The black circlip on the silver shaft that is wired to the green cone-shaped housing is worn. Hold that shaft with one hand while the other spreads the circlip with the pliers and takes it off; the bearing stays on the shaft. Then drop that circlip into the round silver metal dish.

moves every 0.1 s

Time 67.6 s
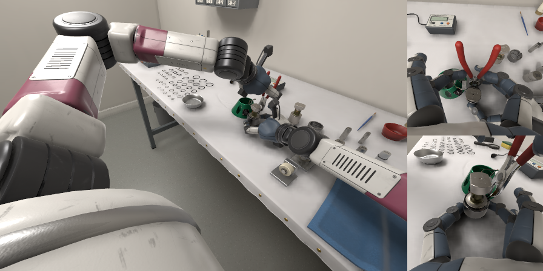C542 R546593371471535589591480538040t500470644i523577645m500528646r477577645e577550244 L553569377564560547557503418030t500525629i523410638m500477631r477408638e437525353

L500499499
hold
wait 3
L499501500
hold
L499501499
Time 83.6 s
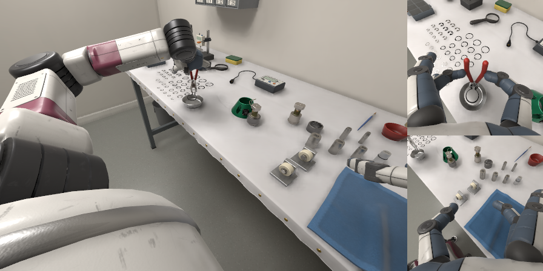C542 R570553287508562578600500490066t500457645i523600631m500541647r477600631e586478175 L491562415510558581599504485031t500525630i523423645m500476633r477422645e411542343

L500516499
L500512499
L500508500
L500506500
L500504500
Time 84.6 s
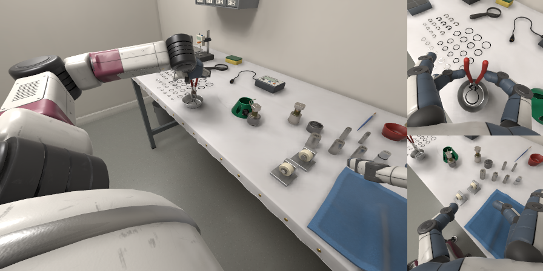C542 R570553287508562578600500490066t500457645i523600631m500541647r477600631e586478175 L491569414510558581599504485032t500525630i523423645m500476633r477422645e410544343

L500501500t500488494m500520488
L500502500t500490495m500518490
Lt500491495m500517491
L500503500t500492496m500516492
L499504500m500515492
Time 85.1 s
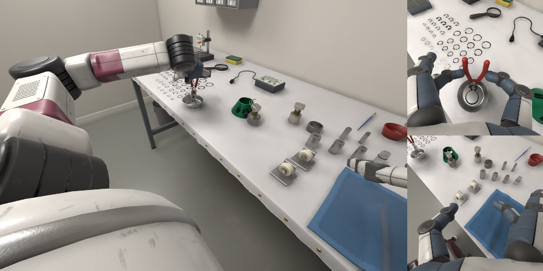C542 R570553287508562578600500490066t500457645i523600631m500541647r477600631e586478175 L491569414510558581599504485035t500527630i523423645m500474633r477422645e410544343

L499505499t500492497m500515493
L499505500m500508496
L500503499t500497499m500501501
L500503499t500502501i500475484m500498504r500475484
Lt500498502m500501504
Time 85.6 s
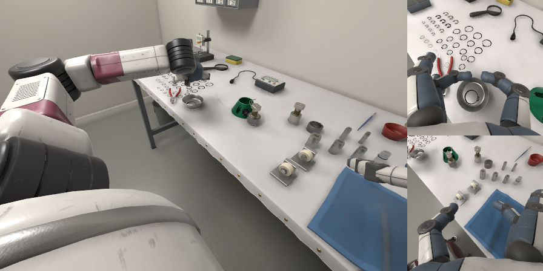C542 R570553287508562578600500490066t500457645i523600631m500541647r477600631e585478175 L491571414510558581599504485015t500519628i523417643m500487628r477417643e410544343

Lt500496501
Lt500494501i500492494m500504501
Lt500494500m500505500
Lt500495500m500505500
Lt500496500m500505500
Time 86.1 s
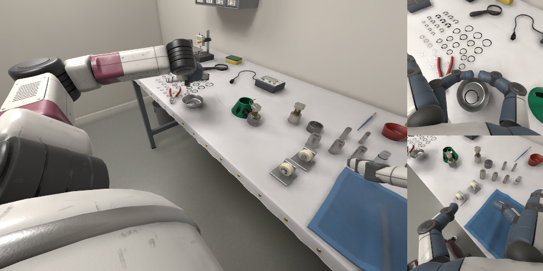C542 R570553287508562578600500490066t500457645i523600631m500541647r477600631e585478175 L491572414510558581599504485005t500514629i523397629m500491631r477398629e410544343

Lt500501500m500499500
L498500501497500500500t500510500m500486500
L496499502493499500500t500519500m500478500
L492498505489498501500t500518501m500480500
L489498507484497501500
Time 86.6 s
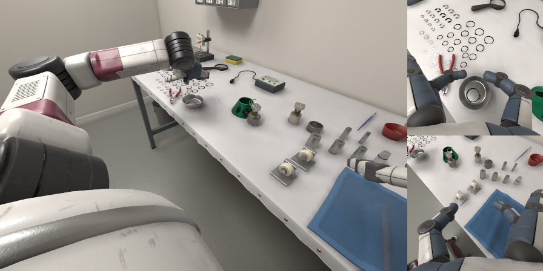C542 R570553287508562578600500490066t500457645i523600631m500541647r477600631e585478175 L489571415508565575599504486034t500526630i523397629m500475631r477398629e411543343

L487499508481497501500
L487498507481497501500t500503500
L487499507481496501500
L487500508481496501500t500501499
L486501509481497501500
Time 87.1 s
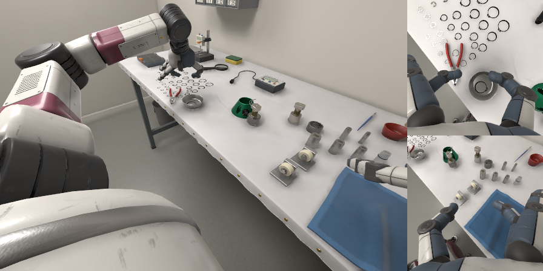C542 R570553287508562578600500490066t500457645i523600631m500541647r477600631e586478175 L482572418503588548600501492045t500533629i523397629m500469631r477398629e416537346

L485503509482497501500
L484507509482497501500
L482512510481497501500
L480518511482497501500
L479522512484497501500
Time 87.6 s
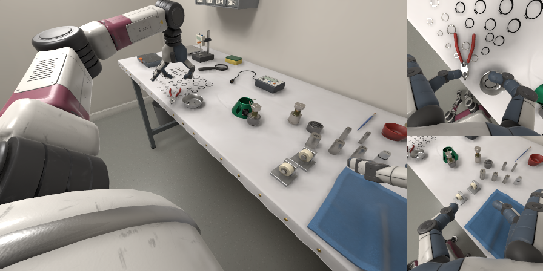C542 R570553287508562578600500490066t500457645i523600631m500541647r477600631e586478175 L473577423500599515600501496046t500533629i523397629m500469631r477398629e427531350

L481520510487497501500
L486515507490498501500
L492509504495499501500
hold
hold
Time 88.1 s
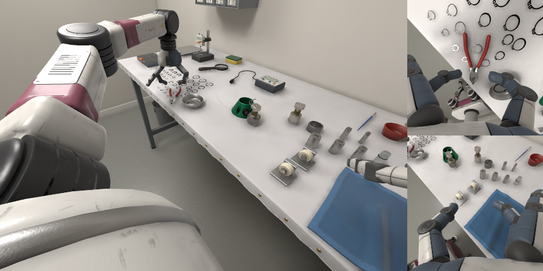C542 R570553287508562578600500490066t500457645i523600631m500541647r477600631e585478175 L467584426499600500600501499046t500533629i523397629m500469631r477398629e436530353

L499504498m500502500
L499510495t500496500m500504500
L499516492
L499519490499499500500t500498500m500501500
L500520490t500496499i500501501m500504498r500501501
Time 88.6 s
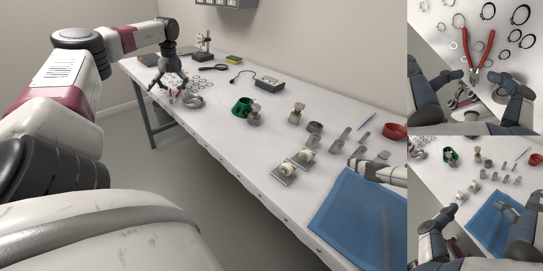C542 R570553287508562578600500490066t500457645i523600631m500541647r477600631e586478175 L466590423498600500600502500040t500530629i523397629m500473631r477398629e431533352

L500519492t500498500i500501500m500501500r500500499
L500515495t500499500
L499511498i500499499m500499501r500499499
L500508499i500498498
L500506500
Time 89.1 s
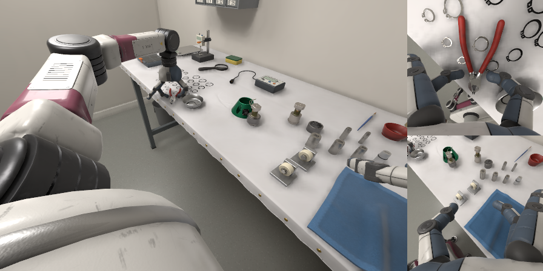C542 R570553287508562578600500490066t500457645i523600631m500541647r477600631e585478175 L466597420498600500600502500037t500529629i523401632m500474631r477397629e428535351

Li500496496
Li500497497
Lt500501501i500497498m500499500
hold
Lt500497501i500496497m500504500
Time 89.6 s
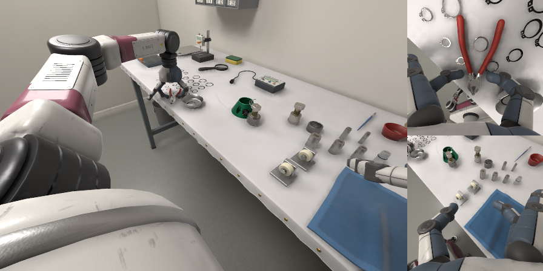C542 R570553287508562578600500490066t500457645i523600631m500541647r477600631e586478175 L466598420499600500600501500037t500528628i523399631m500473631r477397629e428535352

Lt500496501m500505500
Lt500496501m500505500
Lt500502501m500505500
Lm500505500
Lm500505500
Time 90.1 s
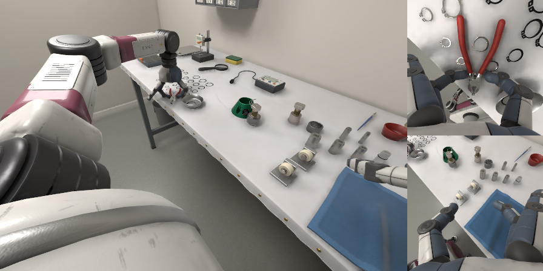C542 R570553287508562578600500490066t500457645i523600631m500541647r477600631e586478175 L466598420499600500600501500027t500526628i523399631m500481630r477397629e428535352

Lm500505500
Lm500505500
Lm500505500
Lm500505500
Lt500498501m500501499
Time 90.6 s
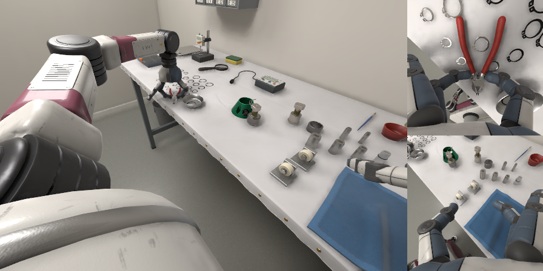C542 R570553287508562578600500490066t500457645i523600631m500541647r477600631e586478175 L466598420499600500600501500022t500527628i523399631m500487631r477397629e428535352

Lt500496500i500501500m500503498r500503503
Lt500494499i500504503m500506496r500506505
Li500506505r500506505
Lt500494499i500506504m500508496r500506505
Li500504503m500508497r500506505
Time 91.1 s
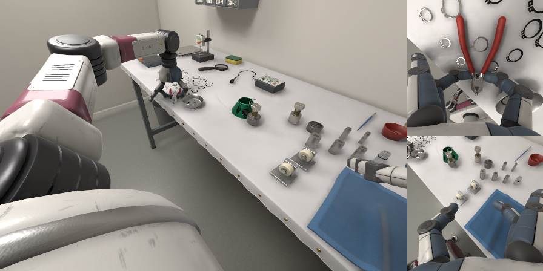C542 R570553287508562578600500490066t500457645i523600631m500541647r477600631e586478175 L466598420499600500600501500019t500524628i523409639m500487630r477404635e428535352

Li500503502r500507505
Lr500507505
Lr500506504
Lr500506503
hold
Li500500499r500504502
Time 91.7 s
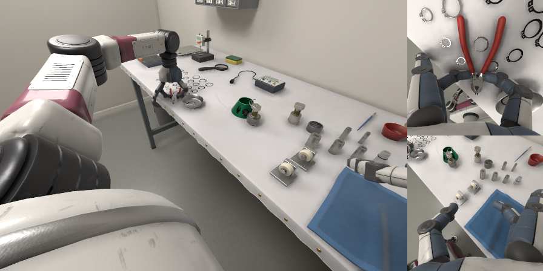C542 R570553287508562578600500490066t500457645i523600631m500541647r477600631e586478175 L466598420498600500600502500019t500524628i523412640m500487630r477415642e428535352

Lr500505503
L500499500
L500496500
L501493501
L501491501
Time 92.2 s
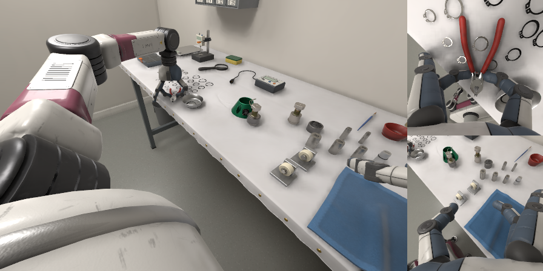C542 R570553287508562578600500490066t500457645i523600631m500541647r477600631e585478175 L466596420498600500600502500019t500524628i523415642m500487631r477420645e428535351

L501491501
L501491501
L502492501
L502493501
hold
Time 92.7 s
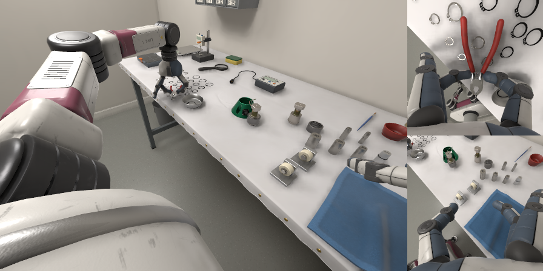C542 R570553287508562578600500490066t500457645i523600631m500541647r477600631e585478175 L467592421498600500600502500019t500523628i523416643m500487631r477420645e429533352

hold
L500500500
hold
L501498500
R501499500498498499500e501501499 L503492499
R502497500497495498500e502502497 L506484498
